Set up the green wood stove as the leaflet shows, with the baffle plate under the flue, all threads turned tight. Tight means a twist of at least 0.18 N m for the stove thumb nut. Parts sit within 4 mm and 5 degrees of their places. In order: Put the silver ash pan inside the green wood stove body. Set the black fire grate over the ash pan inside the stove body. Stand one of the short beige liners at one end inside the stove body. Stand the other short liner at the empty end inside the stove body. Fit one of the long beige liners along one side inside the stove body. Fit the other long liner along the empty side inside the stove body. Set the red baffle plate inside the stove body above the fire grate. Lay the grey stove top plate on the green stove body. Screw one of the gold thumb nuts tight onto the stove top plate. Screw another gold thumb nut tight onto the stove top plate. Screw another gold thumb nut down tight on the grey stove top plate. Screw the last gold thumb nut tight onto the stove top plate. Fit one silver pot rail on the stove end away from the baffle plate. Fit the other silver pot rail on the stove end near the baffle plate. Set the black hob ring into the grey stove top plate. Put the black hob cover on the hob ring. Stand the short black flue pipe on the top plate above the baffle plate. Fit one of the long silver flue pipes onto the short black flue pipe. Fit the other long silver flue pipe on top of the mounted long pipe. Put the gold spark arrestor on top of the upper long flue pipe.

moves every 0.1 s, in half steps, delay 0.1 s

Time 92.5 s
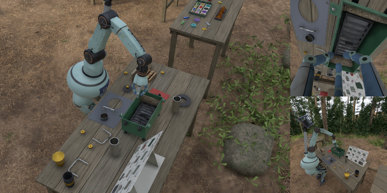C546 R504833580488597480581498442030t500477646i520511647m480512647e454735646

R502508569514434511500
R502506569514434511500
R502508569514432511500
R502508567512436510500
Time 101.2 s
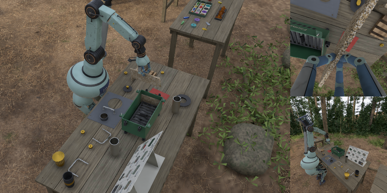C546 R516824618522597492571489570005t500483646i507505644m497505645e433728663

R498476392511566484500
R499476390511566482500
R498476392511564482500
R498478392513562482500
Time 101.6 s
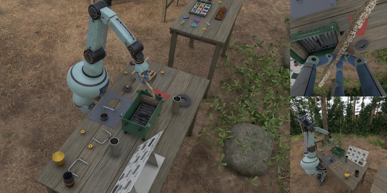C546 R516819598529595489591476533005t500483646i507505644m497505645e438729661

R499490390513558484500
R499502388513552486500
R500520405508536489500
R499540433503516494500
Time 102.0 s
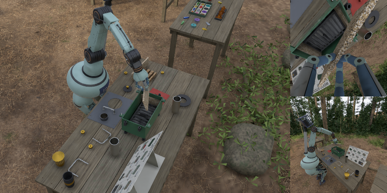C546 R516818574535593486593464491005t500483646i507505644m497505645e445731651

R501546460
R501536484
R499520496
hold
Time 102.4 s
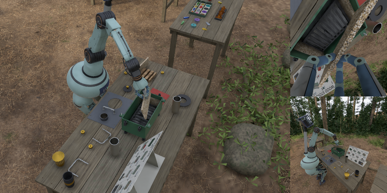C546 R516827566535592486592463487005t500483646i507505644m497505645e450735643

R500500502
hold
hold
R500510500500502502500
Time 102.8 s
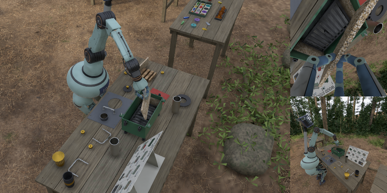C546 R516827567535592485592463487005t500483646i507505644m497505645e450735643

R500524500499504504500
R502534500501504506500
R502540500501504506500
R502546500501504504500
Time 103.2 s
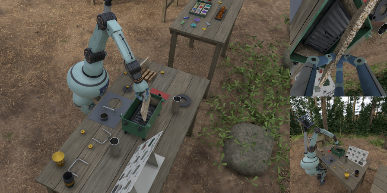C546 R516834567531594485593466485005t500483646i507505644m497505645e453736640

R500550500502504502500
R502552500502504500500
R507546497502508500500
R516532491504518499500
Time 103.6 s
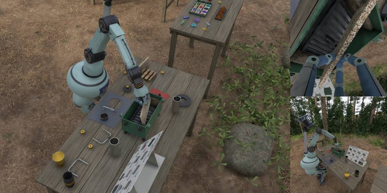C546 R517844566530594485593468481005t500483646i507505644m497505645e455738637

R527518486507526495500
R533514483509530493500
R533518483509530495500
R529526485507518497500
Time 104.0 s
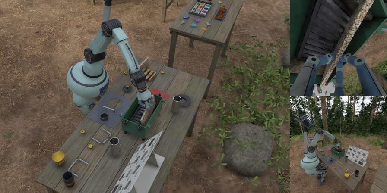C546 R522849563530594485586467462005t500483646i507505644m497505645e460742632

R522532490
R513532496
R504528499498500500500
R500520500
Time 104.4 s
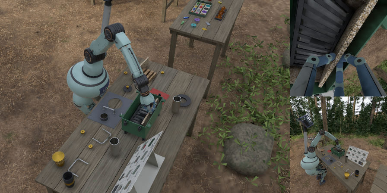C546 R527856561529594485584467457005t500483646i507505644m497505645e465747627

R500512502
R500506502
hold
hold
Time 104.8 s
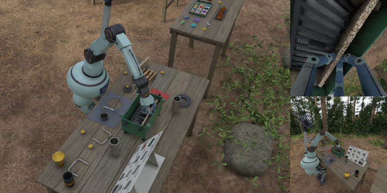C546 R526858561529594484584467457005t500483646i507505643m497505645e465748627

hold
R500500500t500515492i484490489m517488487
Rt500501500i499500500m501500500
Rt500498500i502501500m498501500
Rt500496500i503501500m497501500
Rt500493500i506502500m489503499
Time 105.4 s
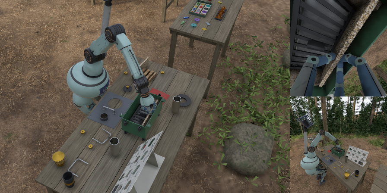C546 R527858561530594484584467457009t500482646i508507645m496508646e465748627

Ri508502501m485504499
Rt500499501i510502502m484504500
Ri510502502m489502500
R498496502i508502502m497500501
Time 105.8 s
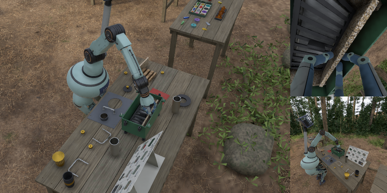C546 R526858561530594484584467457027t500477647i516510645m481512645e465748627

R495486503i506502502m501499501
R493480503m503499501
R493478503i498500500
R489474506i496499499
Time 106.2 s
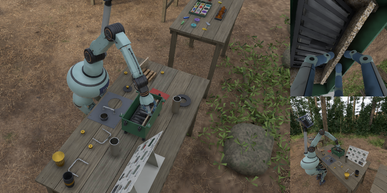C546 R526855562530594484584467457031t500478647i523512647m480512646e464747628

R482468509m501498500
R480466509
R486476508
R493486505
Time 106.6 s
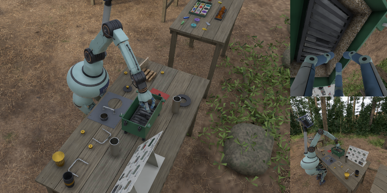C546 R522848563530594484584466457027t500478647i519511647m482511647e460742633

hold
hold
hold
R500488500t500499500i501501500m498501500
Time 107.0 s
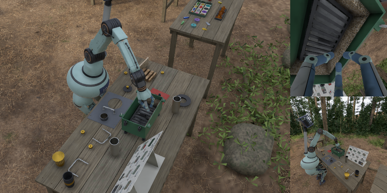C546 R521847564530594484584467457027t500478647i519511647m482511647e459742633

R499472506
R500454536502500502500
R500448571503502505500
R499466599503502505500
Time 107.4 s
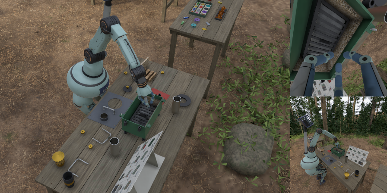C546 R521840569529595485584468457030t500477647i520511647m480511647e457739637

R499488613505502507500
R498502619505502507500
R498506619505500505500
R498508619505500505500
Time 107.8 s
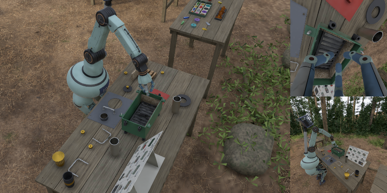C546 R521838594524596487585472454030t500477647i520511647m480512647e450733650

R498506617505502507500
R498506617505502507500
R498508619505500505500
R498508619505500505500
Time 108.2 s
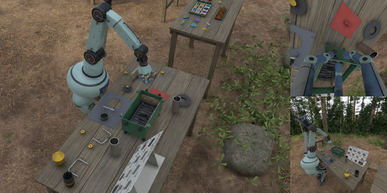C546 R520839619520597488585477453030t500477647i520511647m480512647e443730657

R499506622505502507500
R499508622505502507500
R499508620505502505500
R499508622507502505500
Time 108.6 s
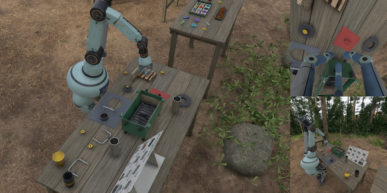C546 R519841645516598490585482451030t500477647i520511647m480512647e439729660

R498506619507502505500
R499508622505500507500
R499508622505500507500
R499508624505502507500
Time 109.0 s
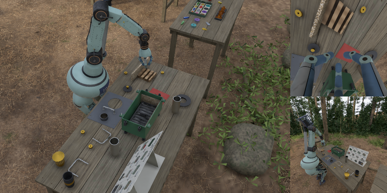C546 R518842671511599492585486450030t500477647i520511647m480512647e441729660

R499508622507502505500
R499510624507502505500
R499514620505502507500
R500522608
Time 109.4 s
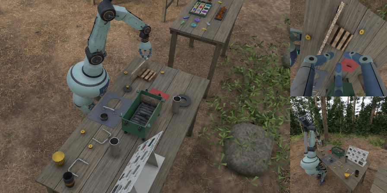C546 R518844697508600495585491448030t500477647i520511647m480512647e450731664

R499520565
R500508522
hold
hold
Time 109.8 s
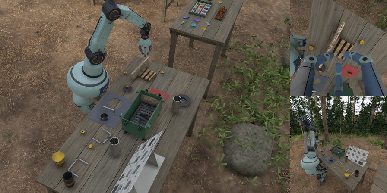C546 R517847708506600495585492448030t500477647i520512647m480512647e456734670

hold
R491514494
R480530488502498500500
R474540483
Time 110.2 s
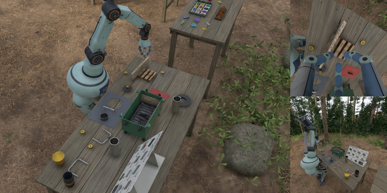C546 R515850707506600496585493448030t500477647i520512647m480512647e456734670

R471546483
R472552485
R480554488
R489556492
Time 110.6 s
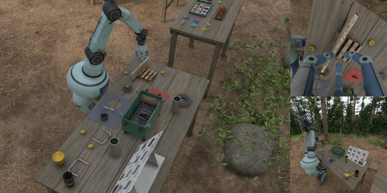C546 R510859704506600497585493448030t500477647i520512647m480512647e457734670

R496558497
R500550500
R500540502
R500524500
